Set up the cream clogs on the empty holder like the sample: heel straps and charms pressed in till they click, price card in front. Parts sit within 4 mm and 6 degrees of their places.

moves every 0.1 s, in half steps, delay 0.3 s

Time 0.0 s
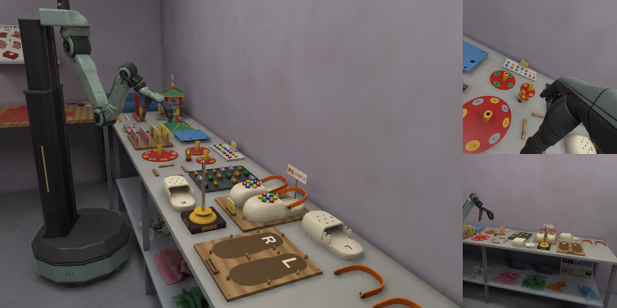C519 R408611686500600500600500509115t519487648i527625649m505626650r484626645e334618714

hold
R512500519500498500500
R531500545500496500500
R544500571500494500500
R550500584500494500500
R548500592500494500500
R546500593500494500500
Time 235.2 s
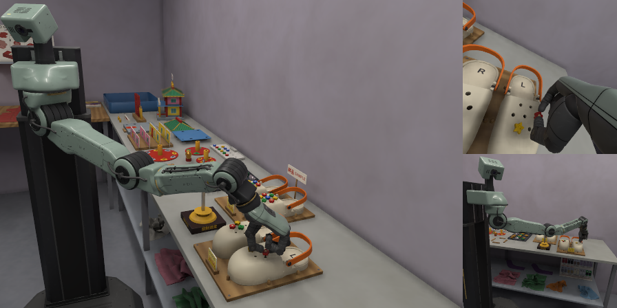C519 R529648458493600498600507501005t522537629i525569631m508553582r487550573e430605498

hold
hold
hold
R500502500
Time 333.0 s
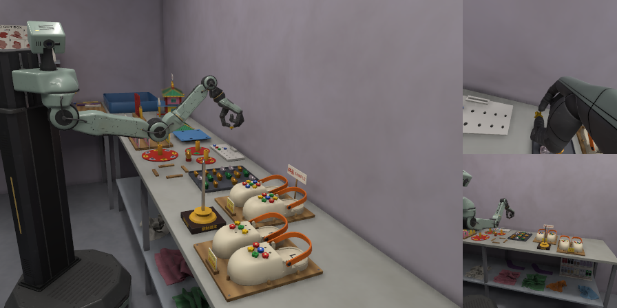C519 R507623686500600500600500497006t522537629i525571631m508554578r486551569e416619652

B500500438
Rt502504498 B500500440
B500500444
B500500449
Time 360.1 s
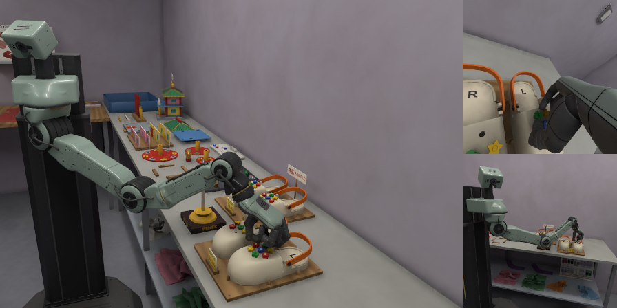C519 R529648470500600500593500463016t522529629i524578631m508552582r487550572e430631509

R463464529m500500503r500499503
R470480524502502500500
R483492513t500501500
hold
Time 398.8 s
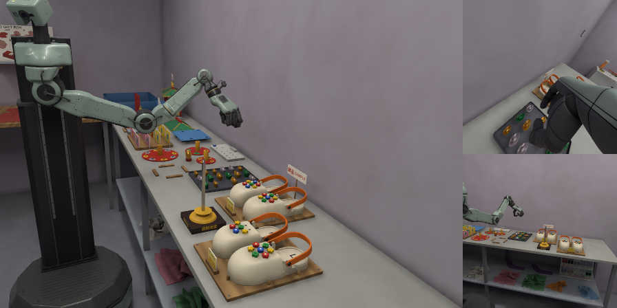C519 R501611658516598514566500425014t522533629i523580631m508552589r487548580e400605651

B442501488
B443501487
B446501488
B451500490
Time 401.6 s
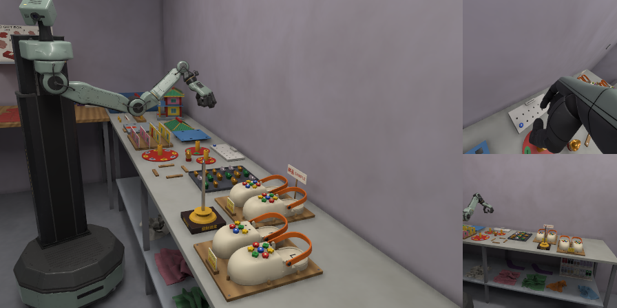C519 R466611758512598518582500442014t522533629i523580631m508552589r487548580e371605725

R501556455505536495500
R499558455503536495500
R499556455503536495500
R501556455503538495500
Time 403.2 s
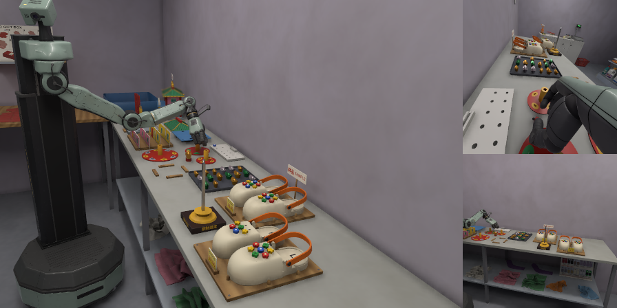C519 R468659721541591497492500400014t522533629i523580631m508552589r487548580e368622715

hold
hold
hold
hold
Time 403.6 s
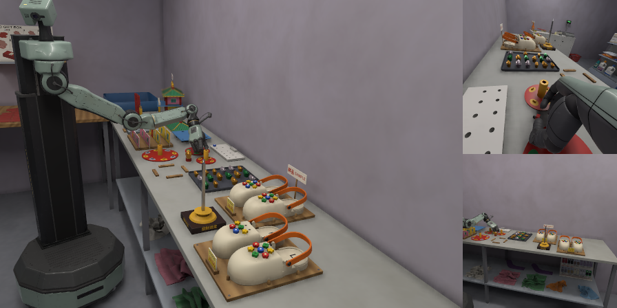C519 R469666719542591495487500401014t522533629i523580631m508552589r487548580e368622715

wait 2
R500506500498502500500
R500514500498504498500
R500516502498504498500
R500514502498504498500
hold
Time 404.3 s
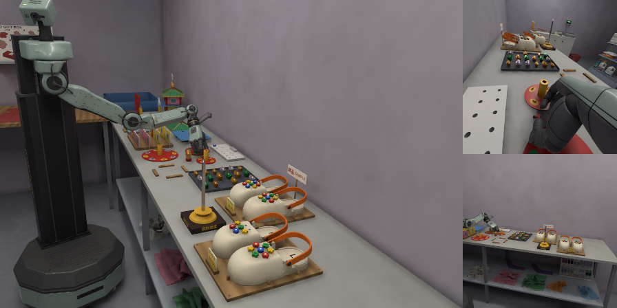C519 R469667719542590494486500401014t522533629i523580631m508552589r487548580e368622715

R500502500
hold
Rt500503500i500497500
Rt500505500i500496500
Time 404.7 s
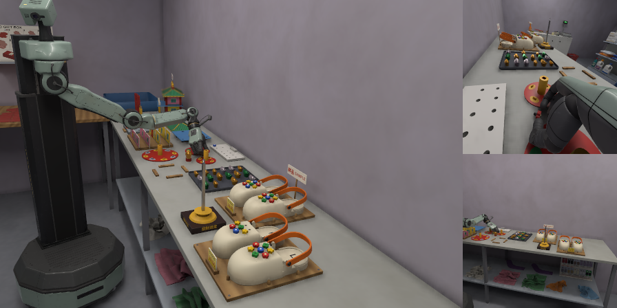C519 R469669719544590492484499401014t522533629i523580631m508552589r487548580e368621716

Ri501496500
Ri501496500
Ri501496500
Rt500501500i500496500
Rt500502500i500496500
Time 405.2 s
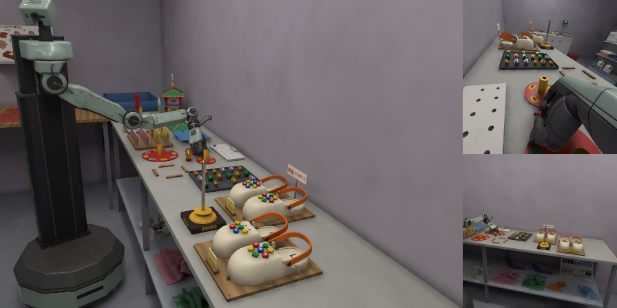C519 R469669719544590492484499401008t522538629i524576631m508552589r487548580e368621716

Rt500502500i500496500
Rt500499500i500500499
Rt500501499i500498499m500500499r500500499
Rt501503498i501496498m500500496r500500496
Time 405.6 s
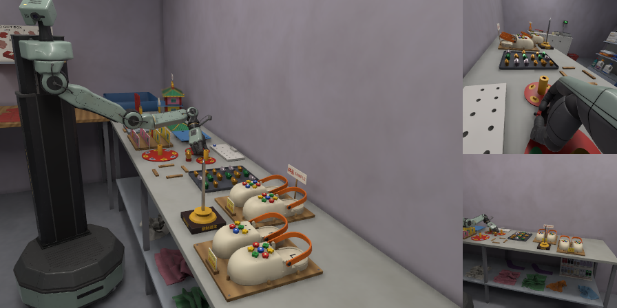C519 R469669719544590492484499401004t522539629i524572631m508552589r487548580e368621716

hold
R500496500i501495498m500500496r500500496
R500488500m500500496r500500497
R500478500t500504498r500500497
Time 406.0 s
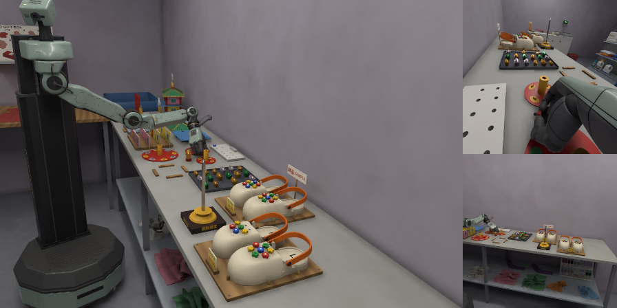C519 R469669719543590492484499401004t523539629i524571631m508553587r487549577e368621716

R500468500m500500496r500500497
R498472500
R500486500m500500497r500501497
Rm500501497
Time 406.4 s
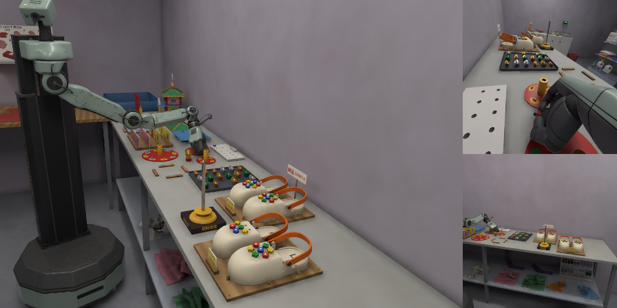C519 R469666719544590492484499401004t523538629i524571631m508553582r487549573e368621716

hold
Rr499502499
R498488502500494500500
R494466507501484504500
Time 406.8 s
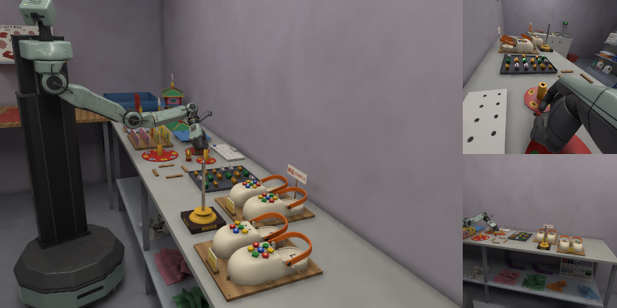C519 R469663719543590492484499401005t523538629i524571631m508553578r487549570e368620716

R494460511501476506500
R493468515500470508500
R490480516500466510500
R492484519500464510500
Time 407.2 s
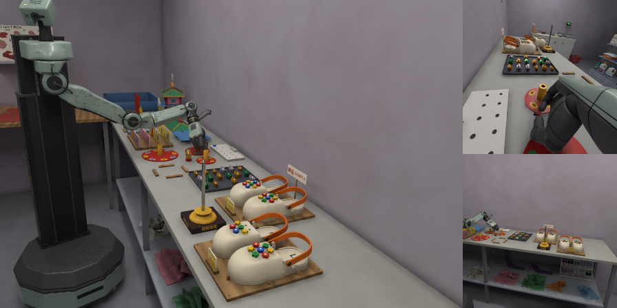C519 R468658720542591496492499400005t523538629i524571631m508554578r486551569e366624715

R492488519500464510500
R492486519498464510500
R492486517498464510500
R492486519498466508500
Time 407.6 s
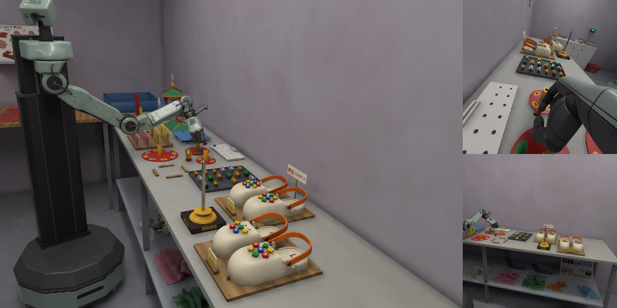C519 R466654725535594506519500402005t523538629i524571631m508554578r486551569e363629713

R492488519496466507500
R492488519496464509500
R494486519496464509500
R494486519494466507500
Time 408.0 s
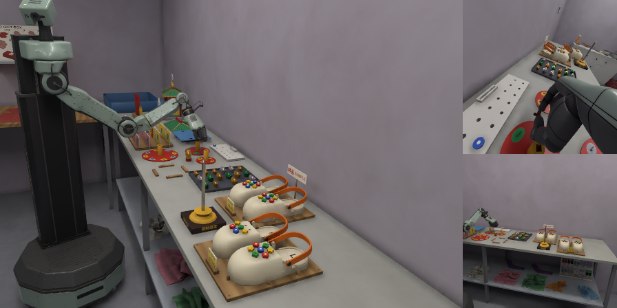C519 R464651729525596513545500411005t523538629i524571631m508554578r486551569e361632712

R492488519494466507500
R492488521494464507500
R492488521494464507500
R492486521494466507500
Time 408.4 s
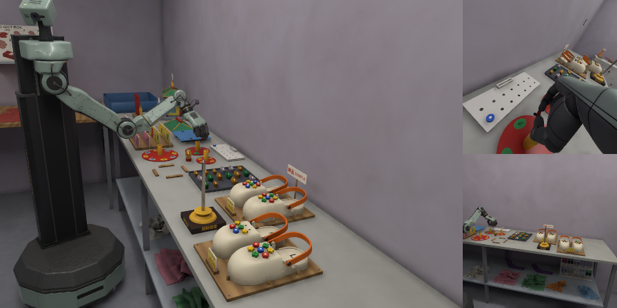C519 R462649734515598514568500426005t523538629i524571631m508554578r486551569e361633711

R492486521492466507500
R492486521493464505500
R491486523493464505500
R492488521491466504500
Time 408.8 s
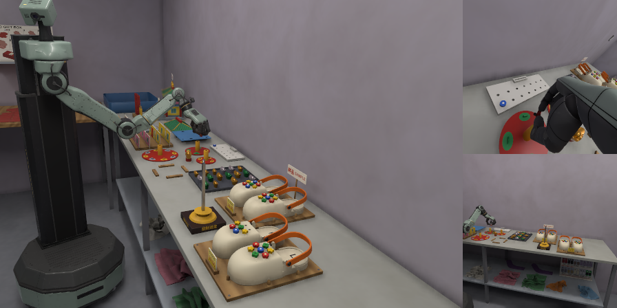C519 R460646738506599511585501447005t523538629i524571631m508554578r486551569e361633711

R492488521491466502500
R489488522491464502500
R489486522491464502500
R490486520491466502500
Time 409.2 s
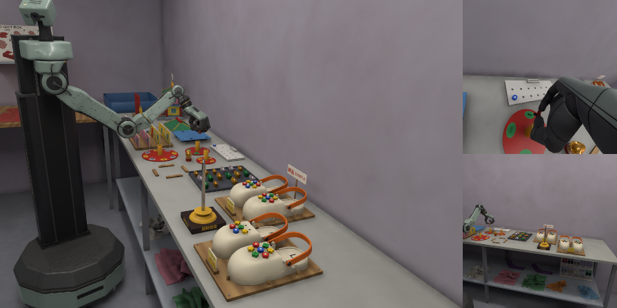C519 R457643743500600505596501473005t523538629i524571631m508554578r486551569e362632712

R490488520491466502500
R489490522492464500500
R489488522492464500500
R489486522490466500500
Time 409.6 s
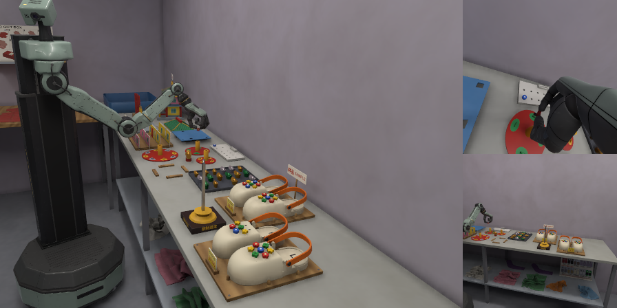C519 R455640747498600497600502500005t523538629i524571631m508554578r486551569e362631713

R489486522490466498500
R489488522492466498500
R490488520493466496500
R488488520493464496500
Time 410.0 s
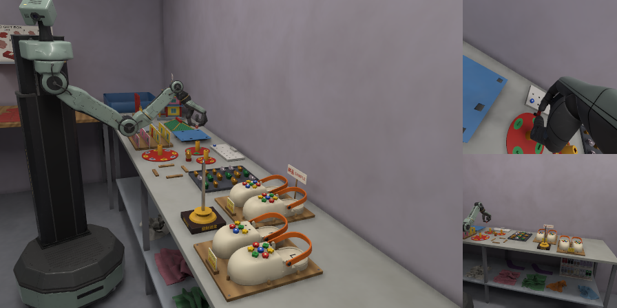C519 R453637752500599489596502527005t523538629i524571631m508554578r486551569e363630714

R487488522493464496500
R487488522493466496500
R487488522493466494500
R488488520493464494500
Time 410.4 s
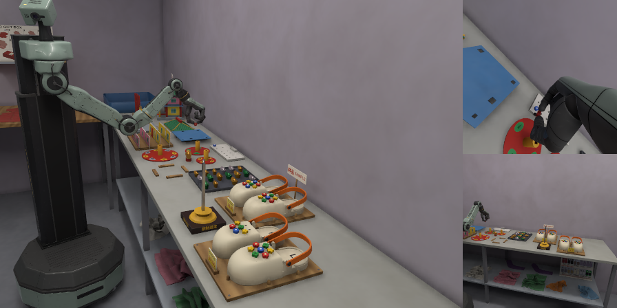C519 R450635756507598484585503552005t523538629i524571631m508554578r486551569e363629715

R488488518493464494500
R488488518493466494500
R486488519495466493500
R486488519495464493500
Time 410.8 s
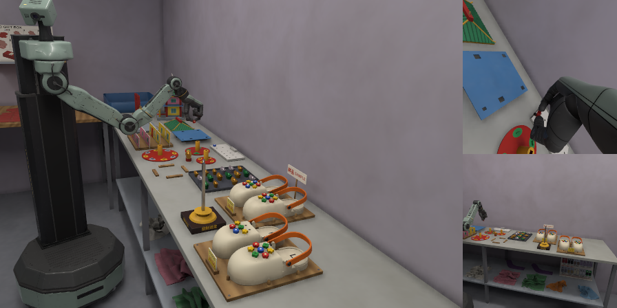C519 R448632761516597481568503574005t523538629i524571631m508554578r486551569e363628715

R488488518495464493500
R488488518496466491500t499504499
R488488518496466491500
R488488520497464493500
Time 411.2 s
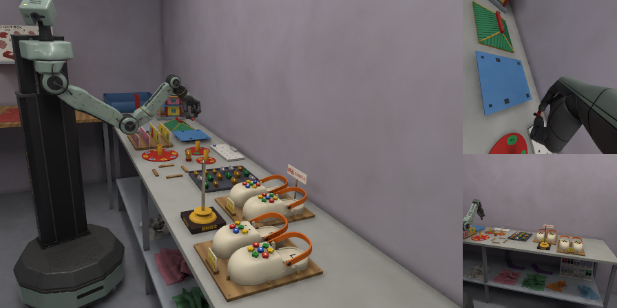C519 R445629766527595482545504589005t523538629i524571631m508554578r486551569e363628716

R488488518500464492500
R488488516500466492500
R488488516498466491500
R488488518500466492500
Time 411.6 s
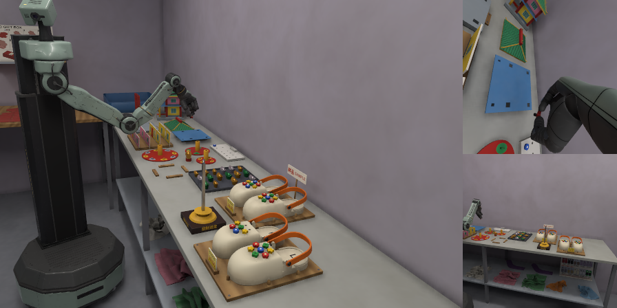C519 R443626770538592489519504598005t522538629i524571631m508554578r486551569e364627716

R489490514502470492500
R492492511501476494500
R494496507501484496500
hold
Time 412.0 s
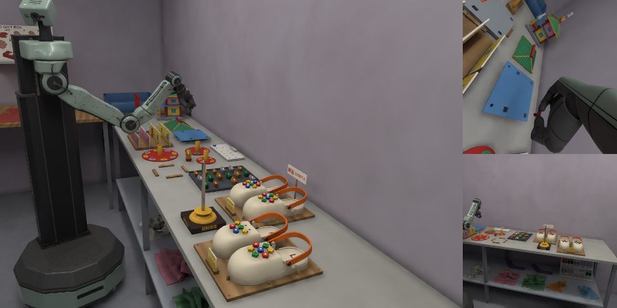C519 R441624775546589499493504600005t522538629i524571631m508554578r486551569e365626715

hold
hold
hold
hold
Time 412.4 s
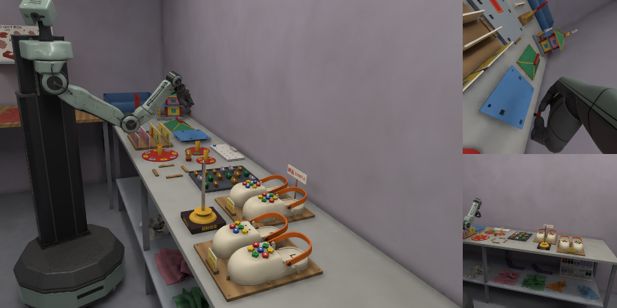C519 R440623776548587504484504599005t522538629i524571631m508554578r486551569e365626715

B500500493
B500500481
R500498498 B500500467
R501498496 B500500456
B500500449
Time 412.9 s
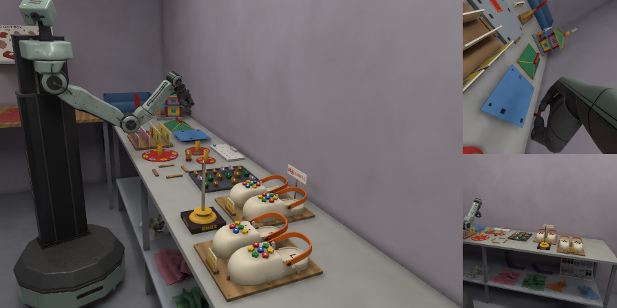C519 R442623772548587503487504599005t522538629i524571631m508554578r486551569e365626713

R500500498 B500500446
B500500445
B500500449
Rt501504498 B500500456
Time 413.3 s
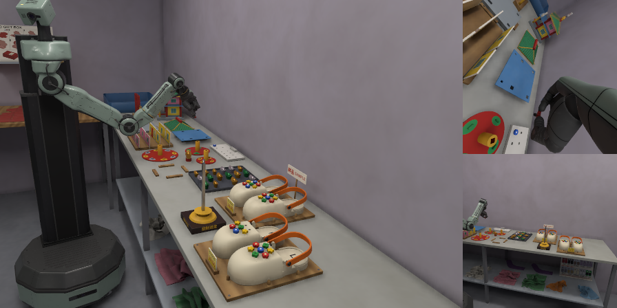C519 R453623746548588496502504600005t522538629i524571631m508554578r486551569e368626699

B500500466
B500500478
R500500502 B500500491
R499500504498500500500 B502500499
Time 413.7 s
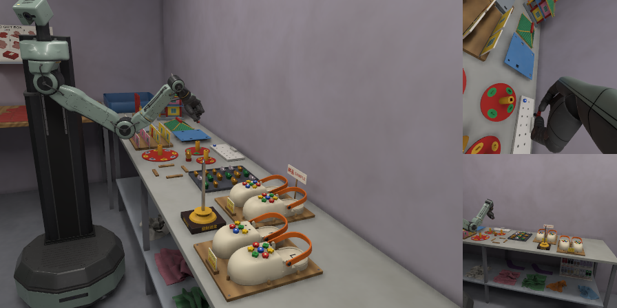C519 R458623721547588489515504599005t522538629i524571631m508554578r486551569e368626686

B507500500
B512500499
B516500498
B520500497
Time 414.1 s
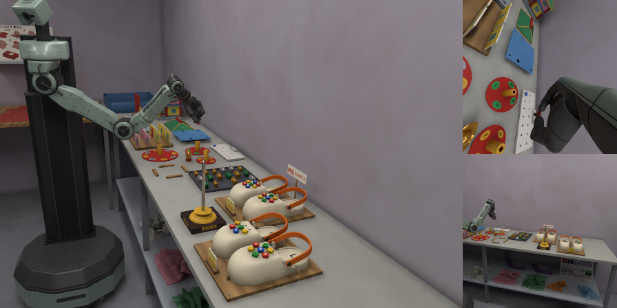C519 R459623717547587488517505598005t522538629i524571631m508554578r486551569e368626684

B525500496
B529500496
B533500495
B537500494
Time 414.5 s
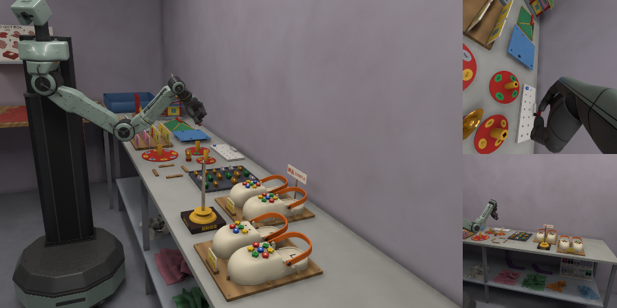C519 R463623707547587487518505598005t522538629i524571631m508554578r486551569e371626675

B541500494
B544500493
B547500493
B550500492
